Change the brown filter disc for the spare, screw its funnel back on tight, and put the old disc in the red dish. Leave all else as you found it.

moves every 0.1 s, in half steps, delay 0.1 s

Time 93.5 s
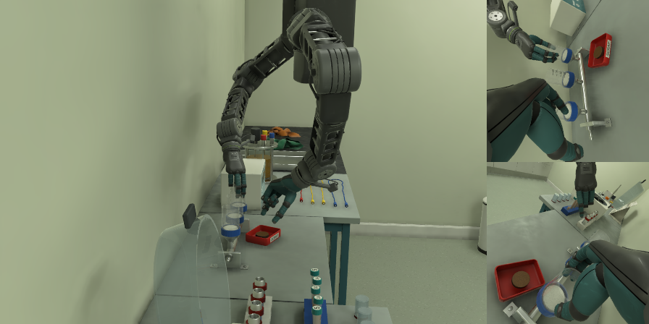C514 R497638705500600500508500400046t514516624i524576625m506576625r490541559e507552807 L520634635448582477541500409037t515489625i515418626m506456574r490460566e552525564

R504500499500586500500m499482495r500501498
R504500499501592501500
R503500500501600501500
R503500500500600503500t507536489r500501499
R503500500500590503500
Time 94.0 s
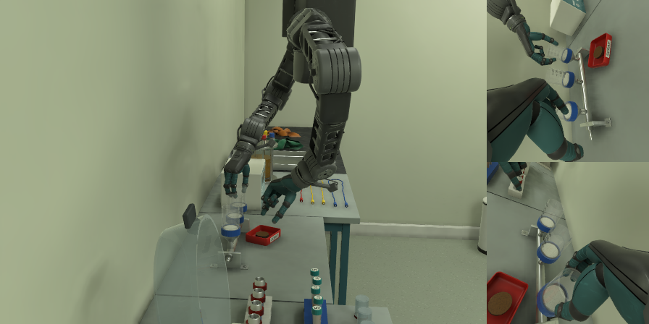C514 R497638705501600500432500426045t513516624i524576625m505576625r490542557e535570810 L520634635448582477541500409037t515489625i515418626m506456574r490460566e552525564

R503500500501574501500
R503500500501554499500
R503500500500542500500
R503500500500536500500e524516467
R501500499501536499500
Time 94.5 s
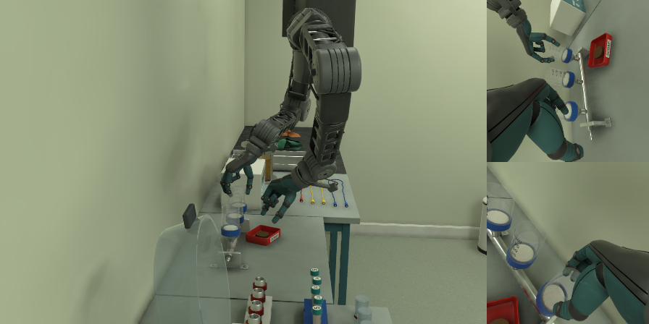C514 R497638706500600499404500473045t516516624i524577625m505576625r490543556e554580798 L520634635448582477541500409037t515489625i515418626m506456574r490460566e552525564

R501500499501536499500
R501500499500534500500
R501500499500534500500t503535490i498480496
R501500499501536499500
R501500499501536499500
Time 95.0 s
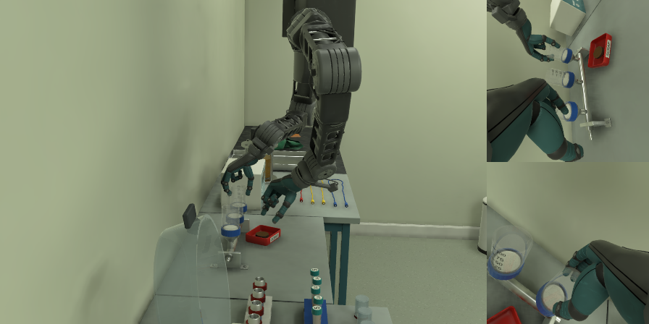C514 R497639706500600499400500504045t516516624i524577625m505576625r490543556e560583789 L520634635448582477541500409037t515489625i515418626m506456574r490460566e552525564

R500500500501534499500e511510462
R500500500500536500500
R500500500500536500500
R501500501501536499500
R501500501501536499500
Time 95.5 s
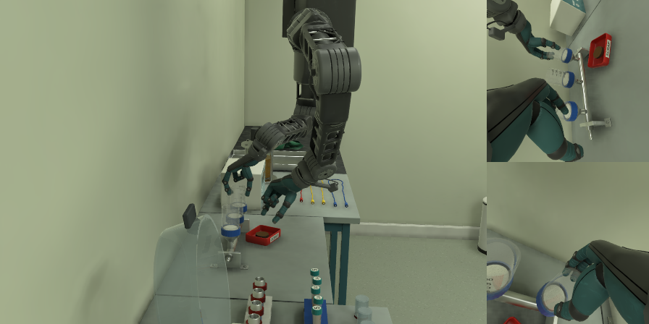C514 R497639706500600499406500535045t514516624i524576625m506576625r490543556e564586779 L520634635448582477541500409037t515489625i515418626m506456574r490460566e552525564

R501500501501536499500
R500500503500536500500
R500500503500536500500e503502462
R500500503501532499500
R500500503501524499500
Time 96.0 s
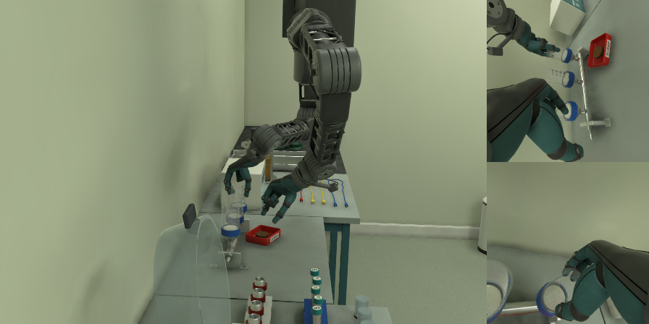C514 R497639705500600500422500562045t512516624i525576625m506576625r490543556e566587768 L520634634448582477541500409037t515489625i515418626m506456574r490460566e552525564

R501500504501516499500t510537489i496482496
R503500506500514500500
R503500506500514500500t514537489
R503500506501514499500
R501500501500498500500t516537489
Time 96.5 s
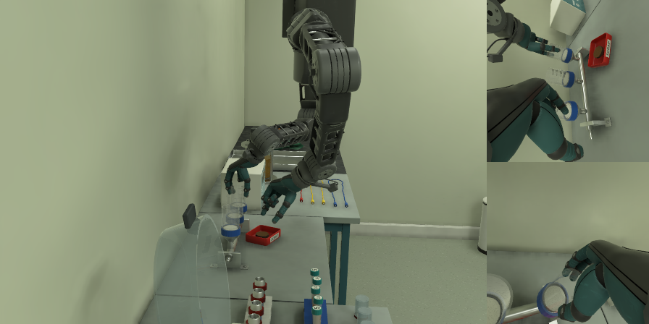C514 R496639705499600500430500571045t508516624i525575625m507577625r490543556e567587763 L520634634448582477541500409037t515489625i515418626m506456574r490460566e552525564

hold
Rt517537489m499481494
hold
hold
R500498503500500500500t513529494i497486497m499486496
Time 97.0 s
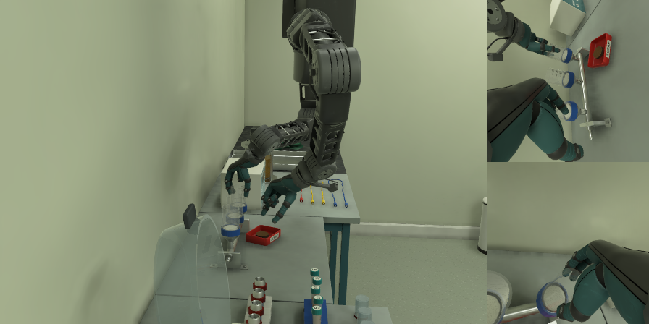C514 R496639706499600500428499569045t510516624i524576625m507576625r490543556e567587764 L520634635448582477541500409037t515489625i515418626m506456574r490460566e552525564

R500496503500498497500t505510499i499495499m499495499
R500496503500496497500t499499500i500501500m500501500
R500492503500496497500t499497500i500503500m500503500
R500476503500498500500t499496499i500505500m500505500
R499460501t502485499i499517500m500515500r500498504
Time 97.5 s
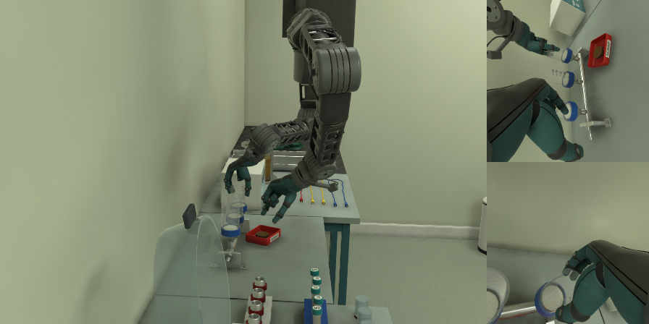C514 R497637706501600500425500566051t510512624i524578625m507579625r490543556e567587765 L520634635448582477541500409037t515489625i515418626m506456574r490460566e552525564

R501440507500496500500t504486499i499512500m500511500r500497506
R504428516500490500500t504494500r500498506
R509436533500480500500t502501501m499501500r500500505e499498552
R512454549500470500500t501503501r500500504
R512468557500466500500
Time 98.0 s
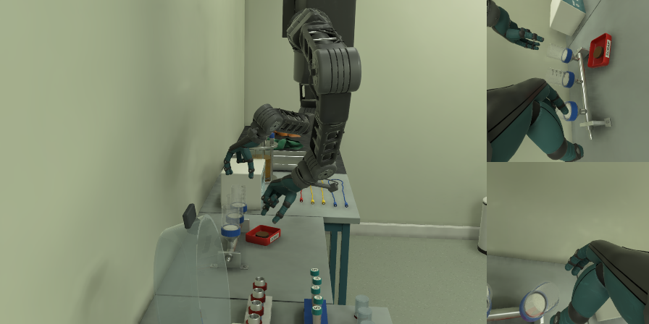C514 R498622711500600500418500558075t514501624i523591625m506590626r490540564e567587771 L520634634448582477541500409037t515489625i515418626m506456574r490460566e552525564

R515476557500466500500
R515478554500466500500
R514480553500468500500
R511482547500472500500
R510484540500476500500
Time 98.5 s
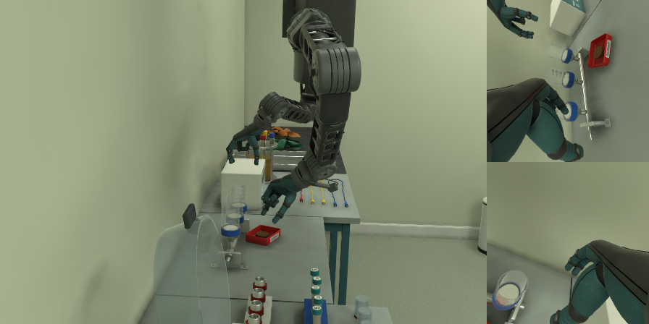C514 R502615726500600500405500530074t514502625i523591625m506591626r490540566e570581795 L520634635448582477541500409037t515489625i515418626m506456574r490460566e552525564

R507488531500480500500
R506492524500486500500e494476544
R504496513499492499500
hold
hold
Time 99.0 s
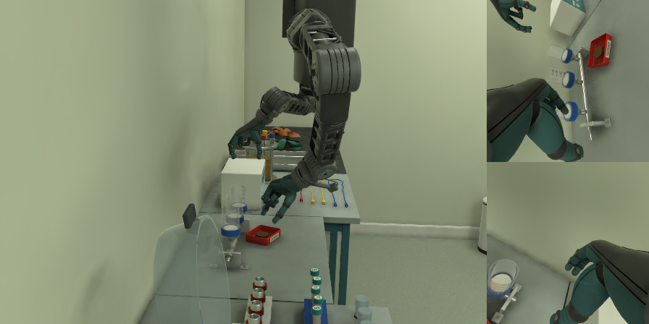C514 R503613732500600499401500517074t514502625i523591625m506591626r490540566e570574809 L520634635448582477541500409037t515489625i515418626m506456574r490460566e552525564

hold
hold
hold
hold
hold
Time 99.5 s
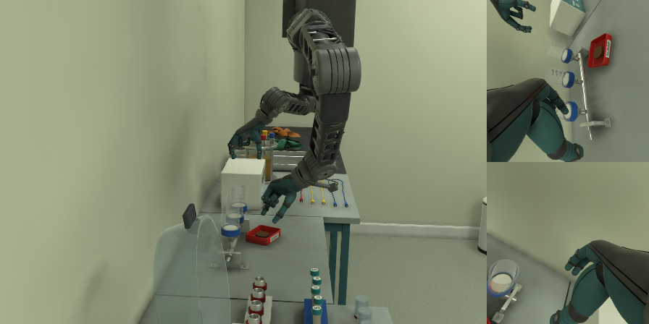C514 R503613732500600499401500517074t514502625i523591625m506591626r490540566e570574809 L520634635448582477541500409037t515489625i515418626m506456574r490460566e552525564

hold
hold
hold
hold
hold
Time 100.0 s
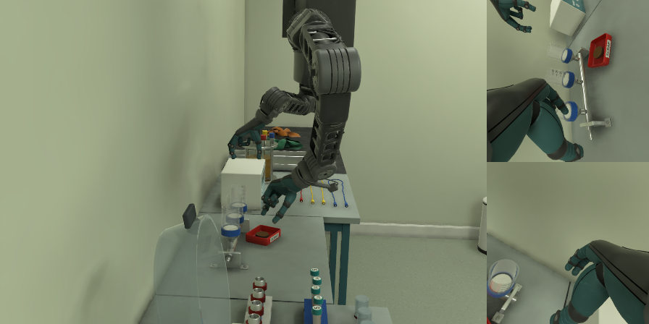C514 R503613732500600499401500517074t514502625i523591625m506591626r490540566e570574809 L520634635448582477541500409037t515489625i515418626m506456574r490460566e552525564

done
